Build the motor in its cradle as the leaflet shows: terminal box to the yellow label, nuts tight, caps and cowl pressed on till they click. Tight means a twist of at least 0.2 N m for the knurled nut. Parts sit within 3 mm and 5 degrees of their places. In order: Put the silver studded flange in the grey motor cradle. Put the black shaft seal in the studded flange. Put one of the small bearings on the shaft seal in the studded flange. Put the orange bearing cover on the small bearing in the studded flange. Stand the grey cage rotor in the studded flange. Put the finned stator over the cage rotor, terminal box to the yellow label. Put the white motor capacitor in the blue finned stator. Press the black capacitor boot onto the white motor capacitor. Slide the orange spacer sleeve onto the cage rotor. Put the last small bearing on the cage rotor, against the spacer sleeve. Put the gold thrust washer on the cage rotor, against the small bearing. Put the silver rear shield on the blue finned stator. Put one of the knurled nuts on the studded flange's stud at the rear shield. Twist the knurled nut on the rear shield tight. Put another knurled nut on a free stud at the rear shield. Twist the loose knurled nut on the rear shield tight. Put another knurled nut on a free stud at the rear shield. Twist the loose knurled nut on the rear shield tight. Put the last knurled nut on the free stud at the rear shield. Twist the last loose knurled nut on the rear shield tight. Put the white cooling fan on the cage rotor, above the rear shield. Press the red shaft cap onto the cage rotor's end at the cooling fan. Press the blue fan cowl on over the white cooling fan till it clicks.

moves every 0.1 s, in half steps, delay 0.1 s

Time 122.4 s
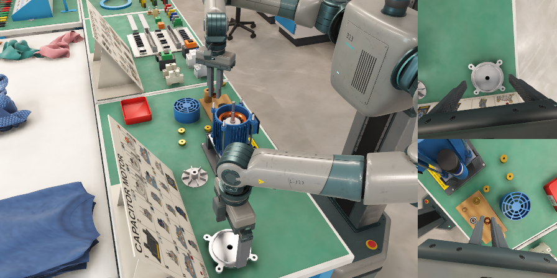C541 R506675513500600500412500547019e513609598 L513688370500600500532500405124e594604348

R533384370500568500500
R534388366498568499500e482416359
R536394362498568499500e491416356
R536400360498564499500e501418357
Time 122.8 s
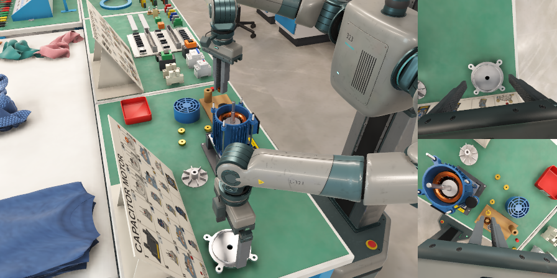C541 R510657493500600500434500575019e508597577 L513688370500600500532500405124e594604348

R538410361498556499500e510424356
R534428372498546499500e514440370
R530452392500532500500e514462389
R520484420
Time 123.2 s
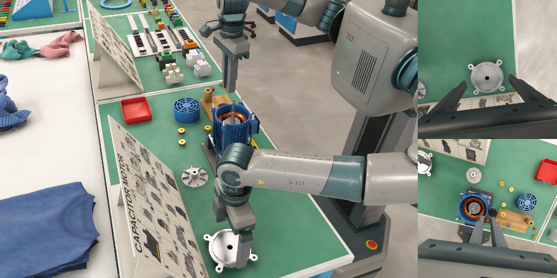C541 R516642471500600500461500592019e509584555 L513689370500600500532500405124e594604348

R515510450497510501500
R506522475497504501500
R503520491
R503512499
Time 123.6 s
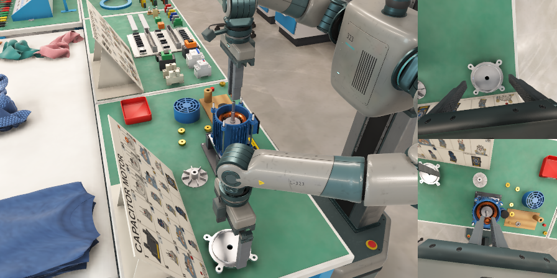C541 R518641460500600500469500595019e510582544 L513689370500600500532500405124e594604348

hold
hold
hold
hold
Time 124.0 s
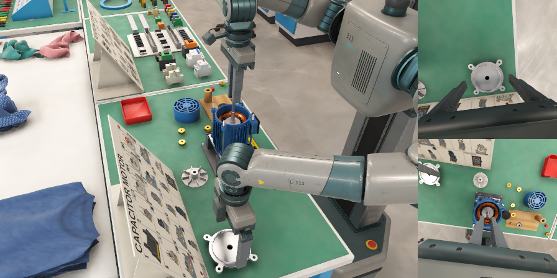C541 R518643459500600500469500595019e510583544 L513688370500600500532500405124e594604348

hold
hold
hold
R500498506
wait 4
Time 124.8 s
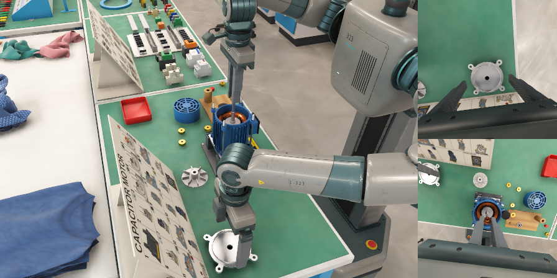C541 R518643460500600500469500595019e510583544 L513688370500600500532500405124e594604348

R503506503
R503512503
R503522503
R501528503
R501534503
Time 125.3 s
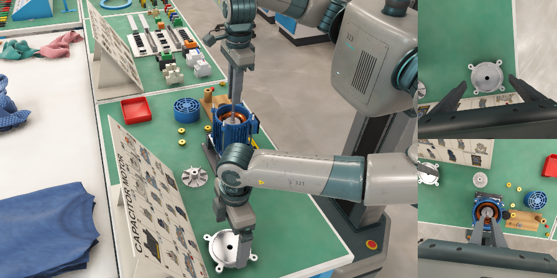C541 R518645460500600500469500595019e509584544 L513688370500600500532500405124e594604348

R501538503
R501536503
R501530503
hold
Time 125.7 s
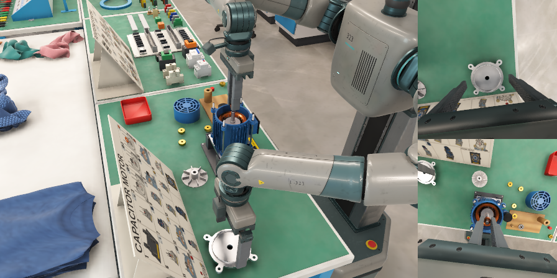C541 R518651460500600500469500595019e508587544 L513689370500600500532500405124e594604348

hold
hold
R501500503
hold
hold
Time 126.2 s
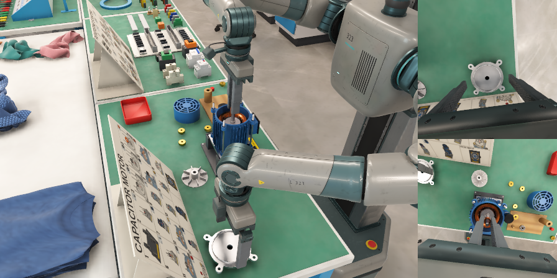C541 R518653460500600500469500595019e508589544 L513688370500600500532500405124e594604348

R501500503
R501504503
R501508503
R501512503
R501514503
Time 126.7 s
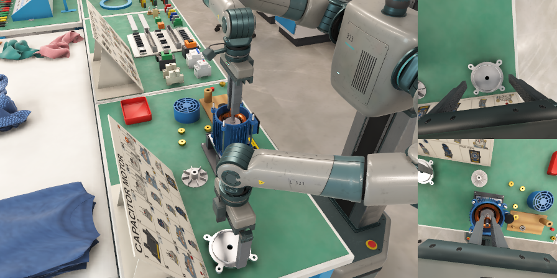C541 R518654460500600500469500595019e508589544 L513688370500600500532500405124e594604348

R501514503
R503514503
R503512503
R503512503
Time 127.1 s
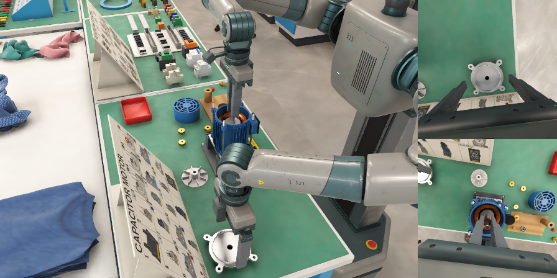C541 R518656460500600500469500595019e507591544 L513688370500600500532500405124e594604348

R501512503
R501514503
R501514503
R501514503
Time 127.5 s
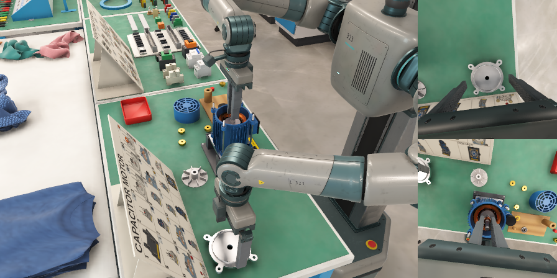C541 R518659460500600500469500595019e507592544 L513688370500600500532500405124e594604348

R501512503
R501512503
R501512503
R501514503e499504497
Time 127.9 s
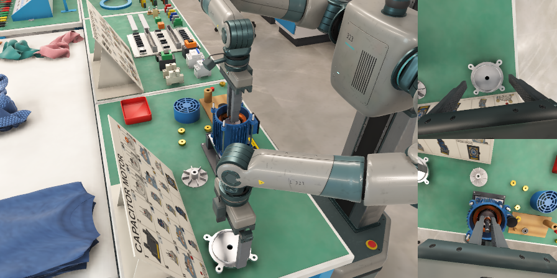C541 R518661460500600500469500595019e507594544 L513688370500600500532500405124e594604348

R501514503
R501512503
R501498503
hold
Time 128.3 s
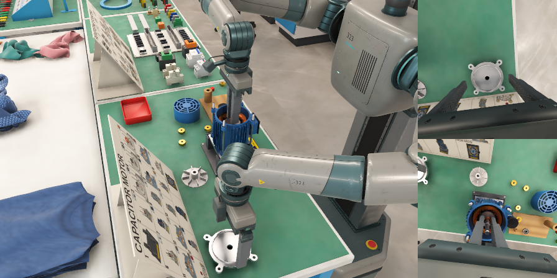C541 R518662460500600500469500595019e507594544 L513688370500600500532500405124e594603348

hold
hold
hold
hold
R501498503500500500527
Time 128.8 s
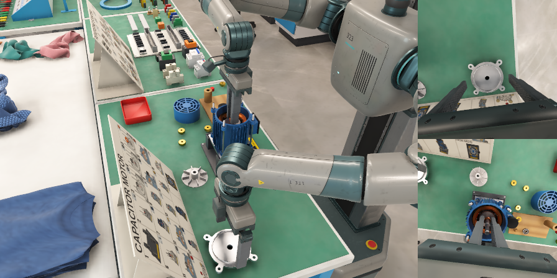C541 R518662460500600500469500595019e507593544 L513689370500600500532500405124e594603348

hold
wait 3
R503496503
R503494503
R503478503
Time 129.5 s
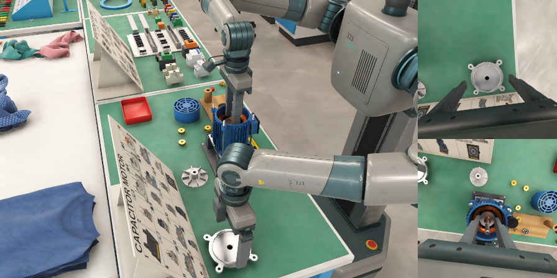C541 R518662460500600500469500595042e507593544 L513688370500600500532500405124e594603348

R503456503
R502424507
R501394511
R501384523
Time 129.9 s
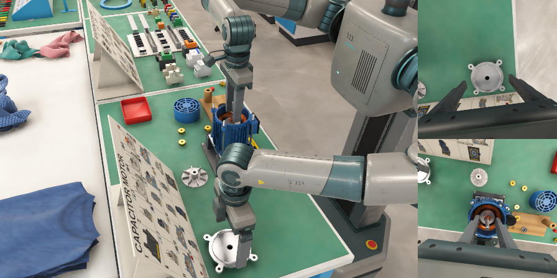C541 R518657460500600500469500595046e507591544 L513688370500600500532500405124e594603348

R502392537
R504426556
R506464576
R505508599
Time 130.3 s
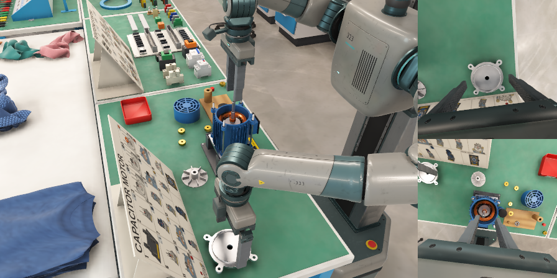C541 R518641464500600500469500595046e510582549 L513688370500600500532500405124e594603348

R506544622e495530614
R508568640
R509580651
R510586653
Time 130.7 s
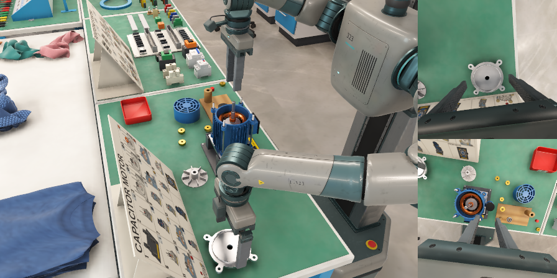C541 R519645481500600500469500595046e509585565 L513689370500600500532500405124e594604348

R511588651
R511600639
R511614620
R507630591e523580590
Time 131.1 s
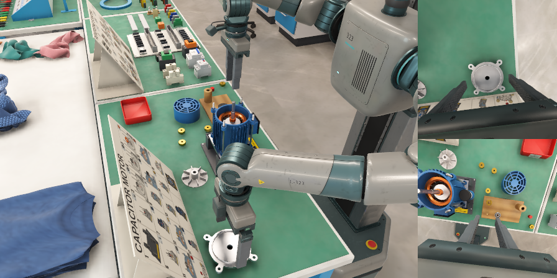C541 R520658504500600499469500595046e512595589 L513688370500600500532500405124e594604348

R506640565
R506630540
R506608521
R503574509
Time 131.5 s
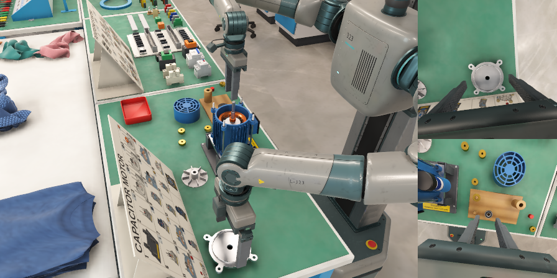C541 R521679516500600500469500595046e515608601 L513688370500600500532500405124e594604348

R503542505
hold
hold
R502500501
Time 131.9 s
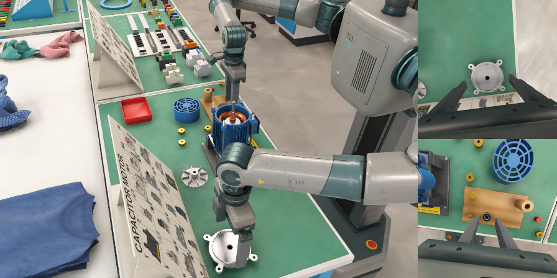C541 R521689518500600500469500595046e515614602 L513688370500600500532500405124e594604348

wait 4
R503498499
hold
hold
hold
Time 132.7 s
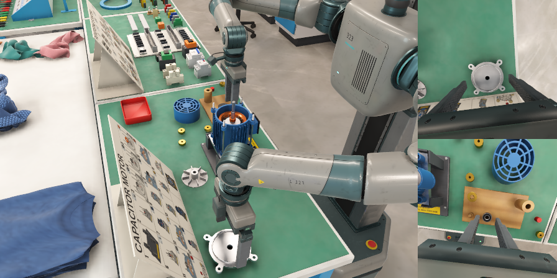C541 R521689517500600500469500595046e515614602 L513688370500600500532500405124e594604348

R503502499
R503516499
R504534499
R504542499
R504542501
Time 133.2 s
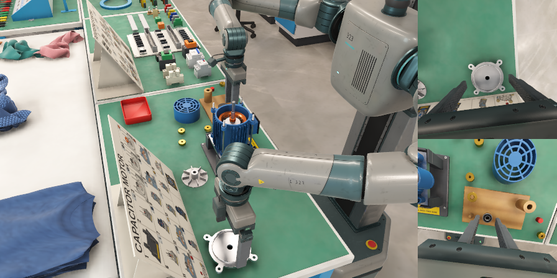C541 R521691517500600500469500595046e515615601 L513688370500600500532500405124e594604348

R504528501
hold
hold
R502500501
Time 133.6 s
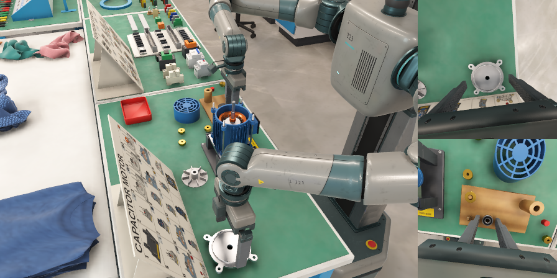C541 R522697517500600500469500595046e515619601 L513688370500600500532500405124e594604348

hold
hold
R502498501500500500480
hold
hold
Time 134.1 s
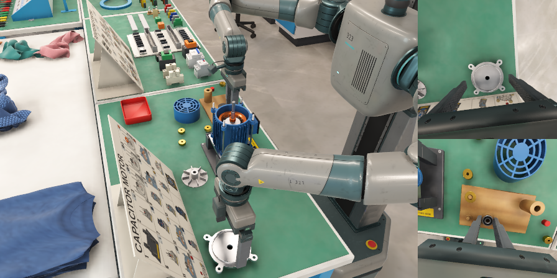C541 R522697517500600500469500595031e515619601 L513688370500600500532500405124e594604348

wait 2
R500498500500500500494
R500488500
R500470500
R502440494e497460495
R503408486
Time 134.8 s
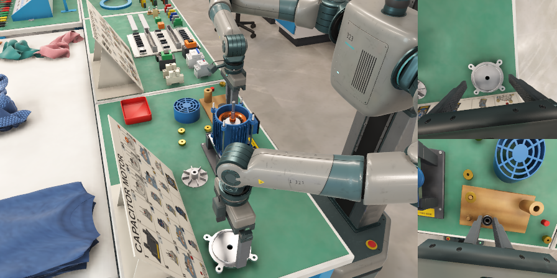C541 R521696517500600500469500595031e515618601 L513688370500600500532500405124e594604348

R500380468
R501362448
R498358425
R498360406
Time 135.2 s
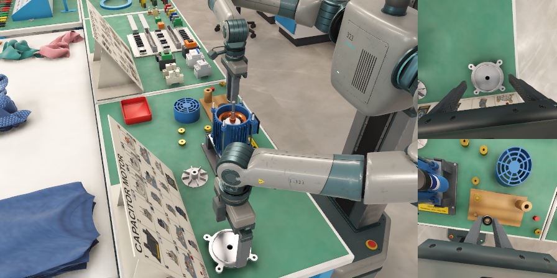C541 R521680513500600500469500595031e513608597 L513688370500600500532500405124e594603348

R496370391e477416385
R498378379e482418378
R497388370
R497396364
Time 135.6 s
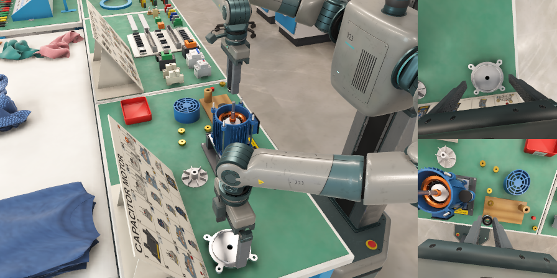C541 R520659497500600500469500595031e510595581 L513689370500600500532500405124e594604348

R496404361
R496416361
R496436372
R498462394
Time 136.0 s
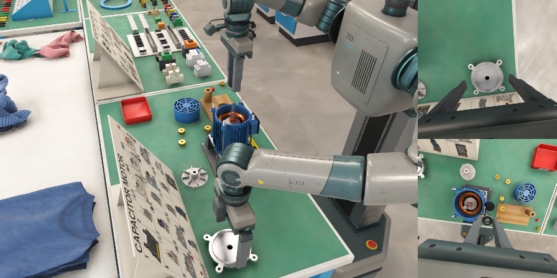C541 R519644476501600501469500595031e509585559 L513688370500600500532500405124e594604348

R498490423
R499516453
R501526479
R501522492
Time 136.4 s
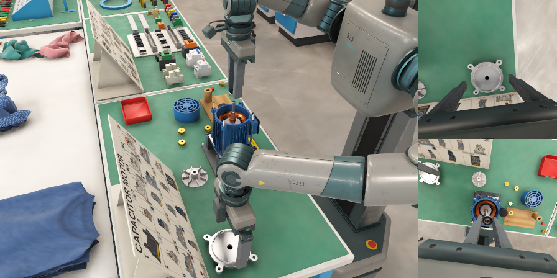C541 R518640461500600501469499595031e510583545 L513689370500600500532500405124e594604348

hold
R502504501
hold
hold
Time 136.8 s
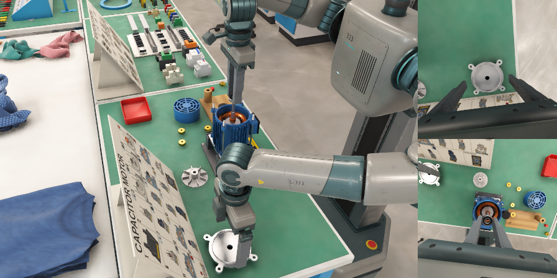C541 R518643460500600500469500595031e509584544 L513688370500600500532500405124e594604348

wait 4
R503498505
hold
hold
R501498504
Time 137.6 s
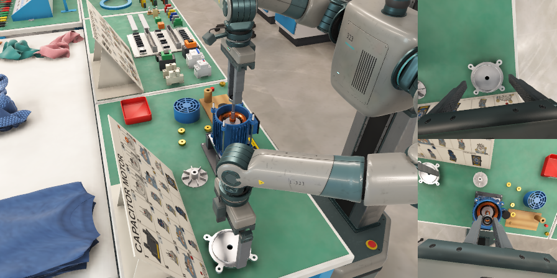C541 R518643460500600500469500595031e509584544 L513688370500600500532500405124e594604348

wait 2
R501506503
R501512503e498504499
R501522503
R501526503
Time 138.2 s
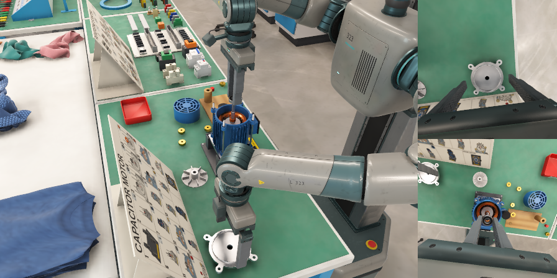C541 R518644460500600500469500595031e509585544 L513688370500600500532500405124e594604348

R501534503
R501536503
R501534504
R501530503
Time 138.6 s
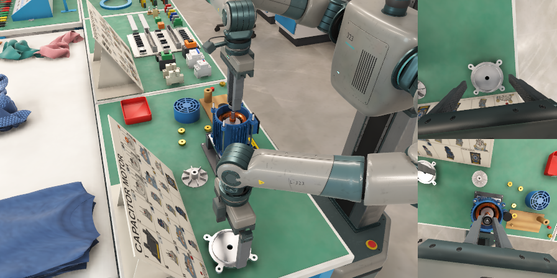C541 R518650460500600500469500595031e508587544 L513688370500600500532500405124e594603348

hold
hold
R501502503
hold
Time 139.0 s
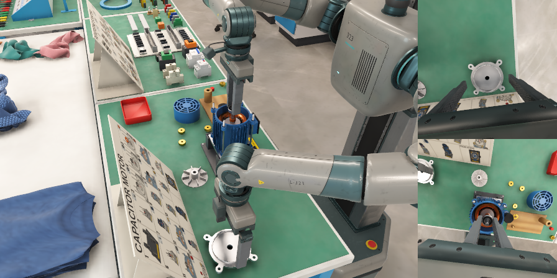C541 R518653460500600500469500595031e508589544 L513689370500600500532500405124e594603348

hold
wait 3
R501500503499500502500
R501504503
R503508503
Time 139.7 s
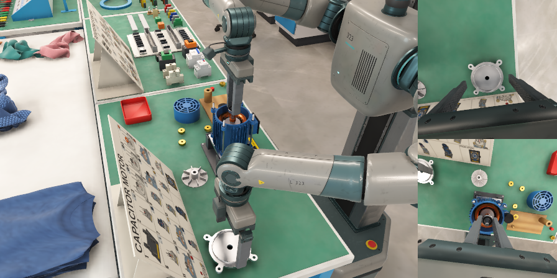C541 R518653460500600500469500595031e508589544 L513688370500600500532500405124e594603348

R503510503
R503512503
R501512503
R501512503
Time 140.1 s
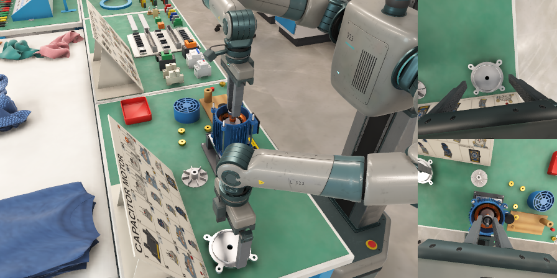C541 R518655460499600500469500595031e507590544 L513688370500600500532500405124e594603348

R501512503
R501512503
R501512503
R501512503
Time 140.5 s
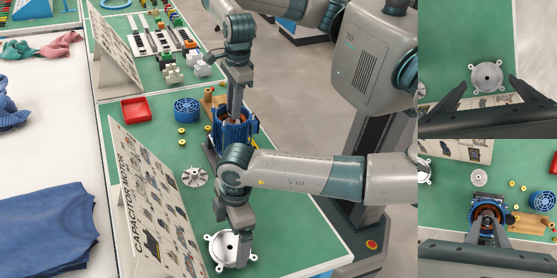C541 R518657460500600500469500595031e507591544 L513688370500600500532500405124e594603348

R501512503
R501512503
R501512503
R501512503
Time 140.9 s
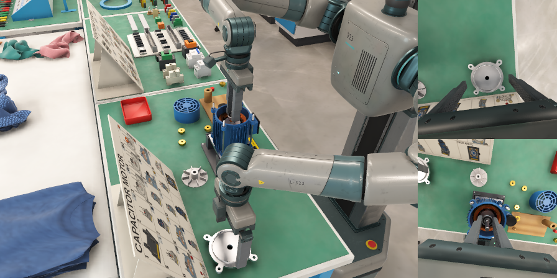C541 R518659460499600500469500595031e507593544 L513688370500600500532500405124e594603348

hold
R501498503
hold
hold
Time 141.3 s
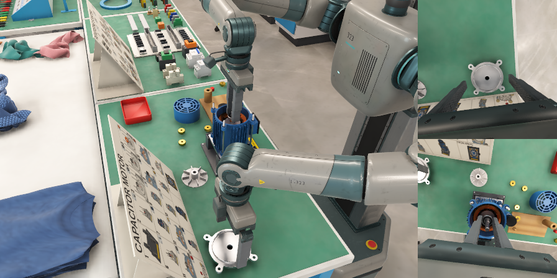C541 R518659460499600500469500595031e507593544 L513688370500600500532500405124e594603348

hold
hold
hold
R503498503500500500515
R503498503500500500513
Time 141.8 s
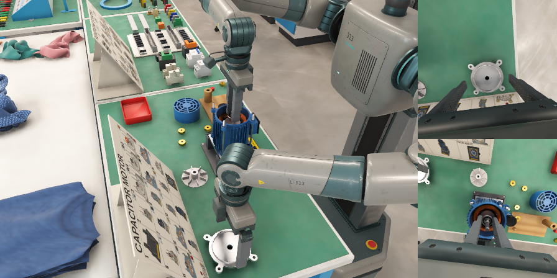C541 R518659460499600500469500595031e507593544 L513688370500600500532500405124e594603348

hold
hold
R501496503
R501494503
R501484503
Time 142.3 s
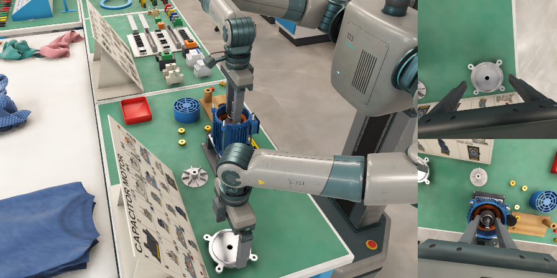C541 R518659460500600500469500595044e507593544 L513688370500600500532500405124e594603348

R501466503
R500442506
R499416515
R497404527500496500500
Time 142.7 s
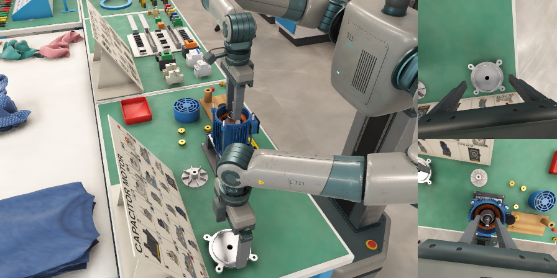C541 R518655460500600500469500595044e507591544 L513689370500600500532500405124e594603348

R494412542500490500500
R490436562500482500500
R487470584500472500500
R482504606500462500500e494522599
